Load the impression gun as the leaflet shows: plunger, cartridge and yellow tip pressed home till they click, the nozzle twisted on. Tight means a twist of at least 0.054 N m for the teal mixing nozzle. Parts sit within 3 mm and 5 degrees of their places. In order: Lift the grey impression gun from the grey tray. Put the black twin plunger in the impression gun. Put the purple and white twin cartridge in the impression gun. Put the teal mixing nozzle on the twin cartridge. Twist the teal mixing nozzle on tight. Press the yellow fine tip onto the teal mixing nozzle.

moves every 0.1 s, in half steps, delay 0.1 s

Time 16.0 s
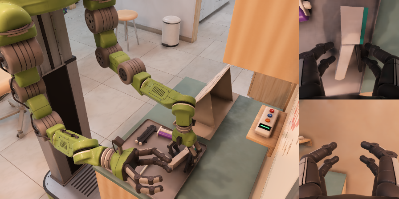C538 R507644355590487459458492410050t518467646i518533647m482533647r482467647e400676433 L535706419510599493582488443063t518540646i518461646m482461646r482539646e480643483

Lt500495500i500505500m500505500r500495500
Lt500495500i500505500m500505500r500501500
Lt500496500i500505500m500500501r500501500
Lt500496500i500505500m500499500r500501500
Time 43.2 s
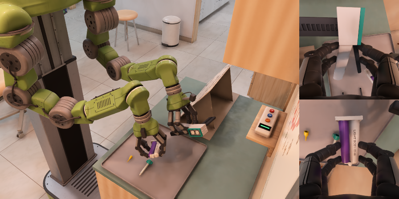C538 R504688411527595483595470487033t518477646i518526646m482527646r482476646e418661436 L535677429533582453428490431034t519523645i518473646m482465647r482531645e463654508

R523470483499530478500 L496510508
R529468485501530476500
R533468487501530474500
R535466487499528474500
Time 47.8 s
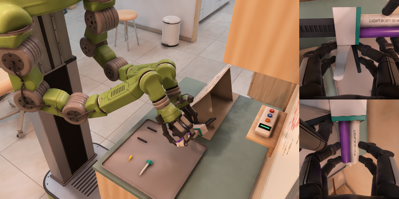C538 R530673412550579465557439444034t518477646i518526646m482527646r482477646e430658439 L537682434536579451424494435034t519520644i518470647m482464647r482530645e460658512

R490498494 L484494489498498500500
R488498493 L486496491498498500500
R488498493 L490496494498498500500
R490498492 L492498496500498500500
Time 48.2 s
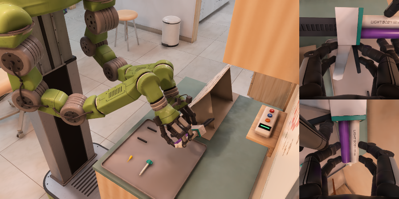C538 R528673410551579466557439445033t518477646i518526646m482527646r482477646e428658438 L535681432537579451427493433034t518522645i518472647m482464647r482530645e459658512

L494498498500498500500i500543479m500546481r500462485
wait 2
Rt500523490i500467486m500466486r500532486
Rt500508498i500488497m500488497r500512497
Rt500499500i500501500m500500501r500500501
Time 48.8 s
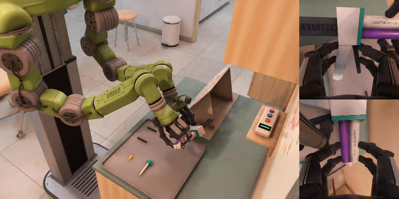C538 R527673409551579466557439445034t519476646i518526646m482527646r482476646e427659438 L535681432537579452427492432034t518522645i518473647m482464647r482530645e459658512

R496498500t500499500i500501500m500501500r500499500
Rt500499500i500501500m500501500r500499500
Rt500499500i500502500m500501499r500499499
Rt500494500i500505500m500505500r500494500
Rt500490499i500508500m500508499r500490499
Rt500493500i500505500m500505500r500493500 L498496502
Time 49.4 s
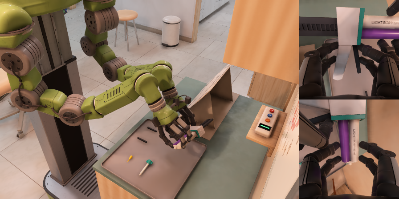C538 R527673409551579466557439444042t519472647i518530646m482531647r482472646e427659438 L535682432537579452427492432034t518522645i518473647m482464647r482530645e459658512

Rm500501500
R496496502
R484480509
R471464515504498500500
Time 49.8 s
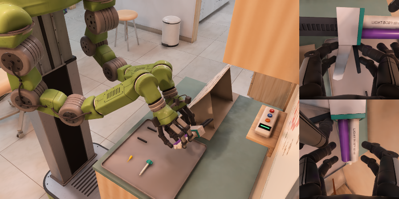C538 R527672409551579466557439444054t519465647i518535646m482535647r482465646e427659438 L535682432537579452427492432034t518522645i518473647m482464647r482530645e459658512

R462474510514494499500
R464494499524490497500
R466510491530486497500
R467514487534486497500
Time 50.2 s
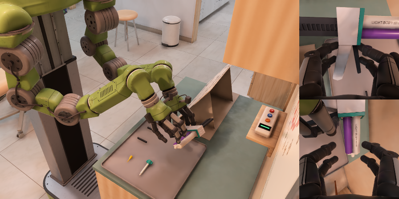C538 R520668411553581475558444441054t519465647i518535646m482535647r482465646e422658437 L535681432537579452427492432034t518522645i518473647m482464647r482530645e459658512

R467516487534486497500
R466516489532484497500
R466518491532484497500
R468524491532486497500
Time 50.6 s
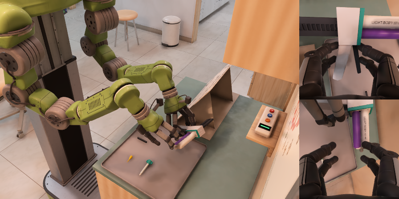C538 R514672410557582500564456436054t519465647i518535646m482535647r482465646e416659433 L535682432537579452427492432034t518522645i518473647m482464647r482530645e459658512

R468528489532486497500
R468532489534484499500
R468534489534484499500
R470536489532486499500
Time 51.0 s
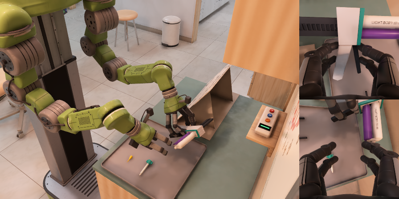C538 R507677408557578526570471435054t519465647i518535646m482535647r482465646e411660429 L535681432537579452427492432034t518522645i518473647m482464647r482530645e459658512

R470542491532486499500
R468544491532484499500
R468546491532484499500
R470548489532484501500
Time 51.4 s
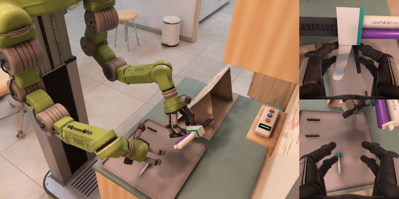C538 R501686407553569549577485438054t519465647i518535646m482535647r482465646e410660425 L535681432537579452427492432034t518522645i518473647m482464647r482530645e459658512

R470548491532486501500
R472544491528486499500
R480528495518492499500
hold
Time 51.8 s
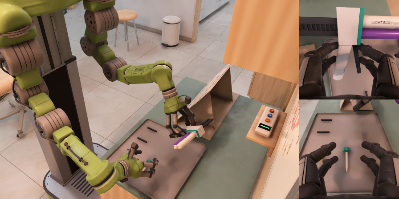C538 R495696405547555569583498444054t519465647i518535646m482535647r482465646e413661419 L535682432537579452427492432034t518522645i518473647m482464647r482530645e459658512

hold
hold
Lt500474487i499542479m499545481r499462484
R502502506
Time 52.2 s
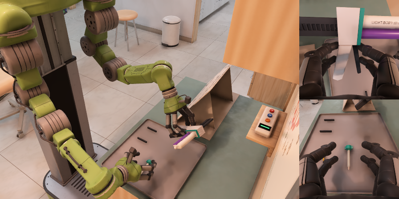C538 R494697405547553571584500445054t519465647i518535646m482535647r482465646e413661418 L534681432537579452427492432034t518522645i518473647m482464647r482530645e459658512

R511514522
R520526537
R522526541500502500500
R517520533
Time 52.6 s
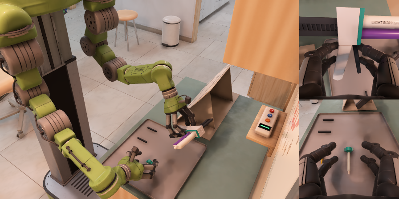C538 R496700409546553571584500445054t519465647i518535646m482535647r482465646e413662419 L535682432537579452427492432034t518522645i518473647m482464647r482530645e459658512

R515516527 Li499542480m499545482r499462485
R511516522 Li499542480m499545482r499462485
R507508514 Li499542479m499545481r499462484
Li499542479m499545481r499462484
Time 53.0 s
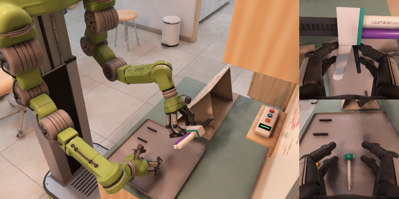C538 R500704415547553571583500445054t519465647i518535646m482535647r482465646e413664422 L535681432537579452427492432034t518522645i518473647m482464647r482530645e459658512

Li499542479m499545481r499462484
Li499542480m499545482r499462485
Rt500503500i500498500m500497500r500503500 Li499542480m499545482r499462485
Rt500505500i500495500m500495500r500505500 Li499542479m499545481r499462484
Rt500505500m500495500 Li499542479m499545481r499462484
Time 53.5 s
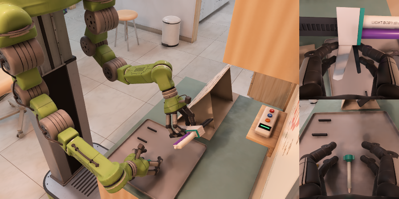C538 R500704415547553571583500445052t519466647i518534646m482534647r482467646e413664422 L535681432537579452427492432034t518522645i518473647m482464647r482530645e459658512

Rt500505500i500495500m500495500r500505500 Li499542479m499545481r499462484
R498500502t500505500i500495500m500495500r500505500 Li499542480m499545482r499462485
Rt500505500i500495500m500495500r500505500 Li499542480m499545482r499462485
Rt500505500i500495500m500495500r500505500 Li499542479m499545481r499462484
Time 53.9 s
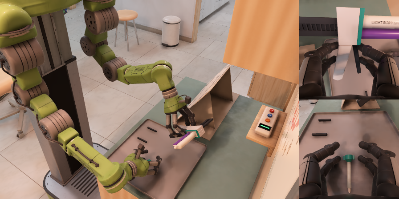C538 R500704415547553571583500445039t519473647i518528646m482527647r482473646e413664422 L535681432537579452427492432034t518522645i518473647m482464647r482530645e459658512

Rt500505500i500495500m500495500r500505500 Li499542479m498545481r498462484
Rt500505500i500495500m500494500r500505500 Li499542479m498545481r498462484
Rt500505500i500495500m500494500r500505500 Li498542480m498545482r498462485
Rt500505500i500496500m500494500r500505500 Li498542480m498545482r498462485
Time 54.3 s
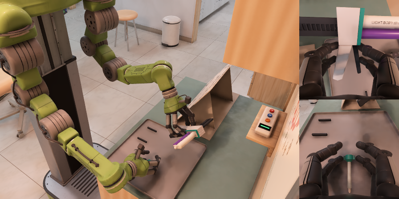C538 R500704415547553571583500445027t519480647i518522646m482522647r482478646e413664422 L535681432537579452427492432034t518522645i518473647m482464647r482530645e459658512

Rt500505500i500496500m500499499r500500501 Li498542479m498545481r498462484
Rt500505500i500496500m500499499r500499500 Li498542479m498545481r498462484
Rt500505500i500496500 Li498542479m498545481r498462484
Rt500505500i500496500r500500499 Li498542480m498545482r498462485
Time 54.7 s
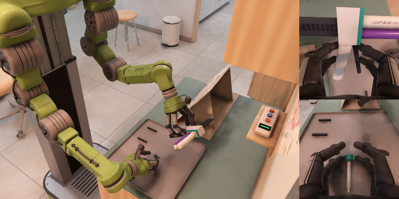C538 R500704415547553571583500445015t519486647i518517646m482521647r482478647e413664422 L535681432537579452427492432034t518522645i518473647m482464647r482530645e459658512

Rt500505500i500496500 Li498542480m498545482r498462485
Rt500505500i500495500 Lt501474487i498542479m498545481r498462484
Rt500505500i500495500 Li498542479m498545481r498462484
Rt500504500i500495500 Li498542479m498545481r498462484
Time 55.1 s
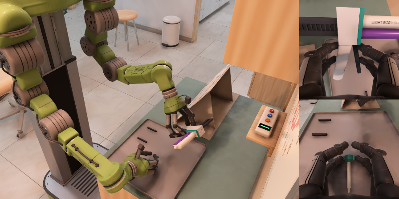C538 R500704415547553571583500445004t519492647i518512646m482521647r482478647e413664422 L535681432537579452427492432034t519522645i518473647m482464647r482531645e459658512

Rt500503500i500495500 Li498542480m498545482r498462484
Ri500495500 Li498542480m498545482r498462484
Ri500497500 Li498542480m498545482r498461484
Rt500505497i500494497m500494498r500506498 Li498542480m498545482r498461484
Rt500505497i500495497 Li498542480m498545482r498462484
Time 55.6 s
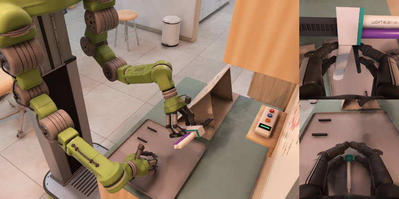C538 R500704415547553571583500445000t519495647i518508647m482521647r482478647e413665422 L535681432537579452427492432034t519522645i518473647m482464647r482531645e459658512

Rt500505498r500505499 Li498542480m498545482r498462484
Rm500495499r500505499 Li498542480m498545482r498462484
Rt500504499 Li498542480m498545482r498461484
Li498542480m498545482r498461484
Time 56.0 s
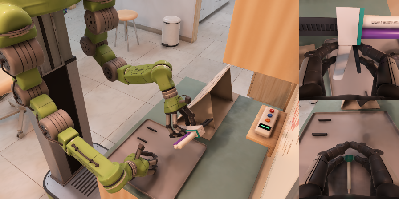C538 R500704415547553571583500445000t519496646i518508647m482520646r482479646e413665422 L535681432537579452427492432034t519522645i518473647m482464647r482531645e459658512

Rt500503498i500495498 Li498542480m498545482r498462484
Li498542480m498545482r498462484
Li498542480m498545482r498461484
Li498542480m498545482r498461484
Rt500503499 Li498542480m498545482r498461484
Ri500496498 Li499542480m498545482r498462484
Li499542480m498545482r498462484
Li499542480m499545482r499461484
Li499542479m499545482r499461484
Rt500502498 Li499542480m499545482r499461484
Li499542480m499545482r499461484
Rt500502499 Li499542480m499545482r499461484
Li499542480m499545482r499461484
Li499542480m499545482r499461484
Li499542479m499545482r499461484
Li499542479m499545482r499461484
Li499542480m499545482r499461484
Li499542480m499545482r499461484
Li499542480m499545482r499461484
Li499542480m499545482r499461484
Li499542480m499545482r499461484
Li499542480m499545482r499461484
R498496500
R498490500
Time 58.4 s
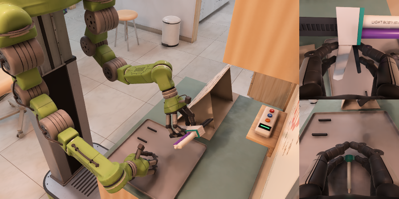C538 R500704415547553571583500445000t519495646i518508646m482520646r482479646e413664422 L535681432537579452427492432034t519522645i518473647m482464647r482531645e459658512

R498482502
R500472502
R500468502
R500476502
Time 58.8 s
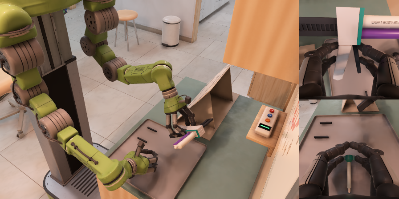C538 R500700415547553571583500444000t519495646i518508646m482520646r482479646e413664422 L535681432537579452427492432034t519522645i518473647m482464647r482531645e459658512

R498490502
hold
hold
hold
hold
hold
hold
hold
hold
hold
Ri500497499
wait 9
R500494498498500498500
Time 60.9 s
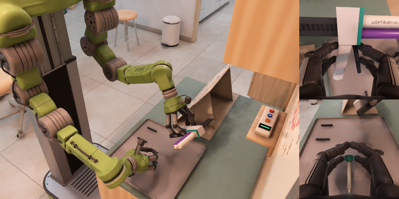C538 R500698415547553571583500445000t519495646i518508646m482520646r482479646e413663422 L535681432537579452427492432034t519522645i518473647m482464647r482531645e459658512

R510476490490504492500
R521454479479510485500
R525442475475512481500
R525442473475512481500
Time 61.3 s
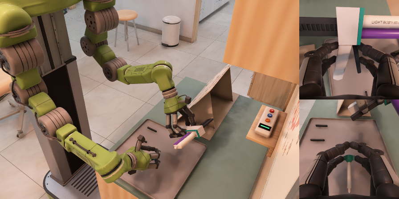C538 R503692412554556563580489442000t519495646i518509646m482520646r482479646e412662423 L535682432537579452427492432034t519522645i518473647m482464647r482531645e459658512

R527442473475512481500
R527442473473510481500
R527444473473510481500
R527444473475512481500
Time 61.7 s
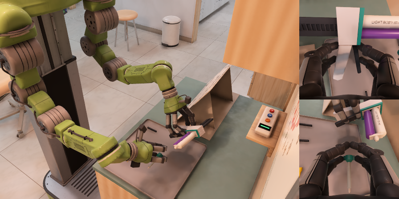C538 R509680405566558548573467440000t519495646i518509646m482520646r482479646e411662424 L535681432537579452427492432034t519522645i518473647m482464647r482531645e459658512

R525448477477512481500
R525454483479510483500
R528470501486506489500
R529484517494504494500
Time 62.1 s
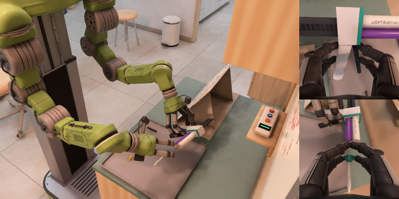C538 R516670400576556534563449441000t519495646i518509646m482520646r482479646e412662425 L534681432537579452427492432034t519522645i518473647m482464647r482531645e459658512

R517496515498502498500
R504498508
hold
hold
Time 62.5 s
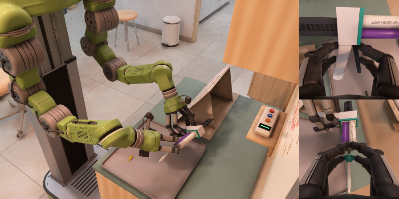C538 R519670403577555532562448442000t519495646i518509646m482520646r482479646e413662426 L535682432537579452427492432034t519522645i518473647m482464647r482531645e459658512

hold
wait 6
R500498502500500502500
R504496506502498502500 Lt499473487
R506496508502498502500
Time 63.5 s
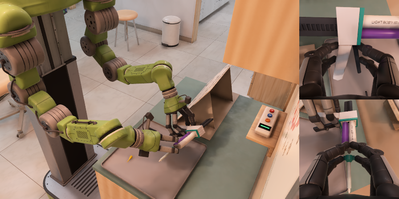C538 R519670403577556532562448442000t519495646i518509646m482520646r482479646e413662426 L535681432537579452427492432034t519522645i518473647m482464647r482531645e459658512

R504498508
R504498508
R504498508
R502500506
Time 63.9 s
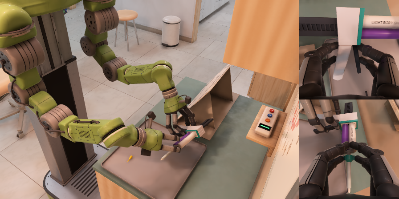C538 R521669404576556533563449442000t519495646i518509646m482520646r482479646e414661425 L535682432537579452427492432034t518522645i518473647m482464647r482530645e459658512

R502500506
hold
R502498504
hold
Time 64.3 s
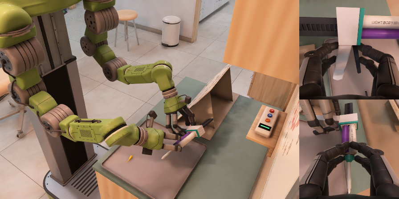C538 R521670405576556533563449442000t519495646i518509646m482520646r482479646e414661425 L535681432537579452427492432034t518522645i518473647m482464647r482530645e459658512

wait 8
Rt500500499i500499499m500496499r500504499
Rt500490501i500508501m500501500r500499500
Rt500479501i500517501m500506500r500495500
Rt500478500i500519500m500508500r500493500
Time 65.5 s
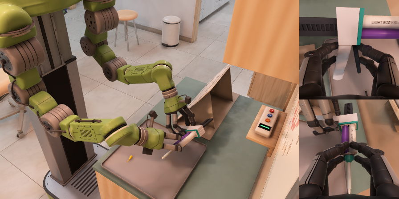C538 R522670405576556533563449442001t519493646i518510646m482520646r482479646e415661425 L535681432537579452428492431034t518522645i518472647m482464647r482530645e459658512

hold
R498498502
Rt500499500
hold
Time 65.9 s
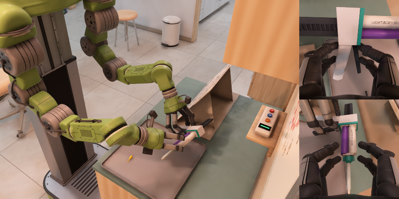C538 R522670405576556533563449442041t519471646i518528646m482528646r482472646e415661426 L535682432537579452427492432034t518522645i518473647m482464647r482530645e459658512

R496500500498498492500i500499500
R492500500493494478500t500501500
R488502500489490468500
R490502500489488466500
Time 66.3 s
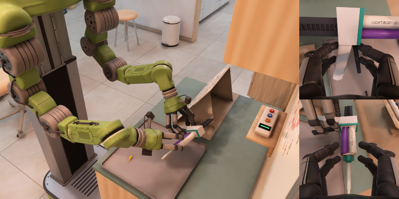C538 R521670405580550534560441445040t519472646i518528646m482528646r482472646e413663426 L535682432537579452427492432034t518522645i518473647m482464647r482530645e459658512

R492504500489488466500
R492504498487486467500
R492506500487484469500
R494504500487484469500
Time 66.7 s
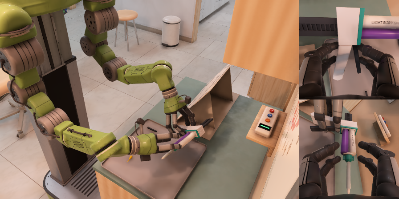C538 R520670405586533538548424457040t519472646i518528646m482528646r482472646e408668428 L535681432537579452427492432034t518522645i518473647m482464647r482530645e459658512

R494506500485482469500
R494506498485482469500
R494504498483482471500
R494506500483482473500
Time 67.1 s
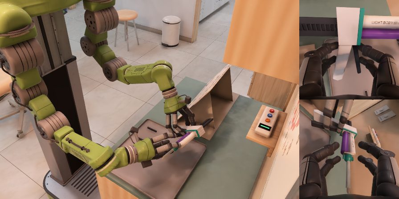C538 R519671405587518547534410471040t519472646i518528646m482528646r482472646e408671427 L535681432537579452427492432034t518522645i518473647m482464647r482530645e459658512

R496504498483480473500
R496506498481480473500
R498502498485484479500
R498500500 Lt500473486i499542480m499545482r499462483
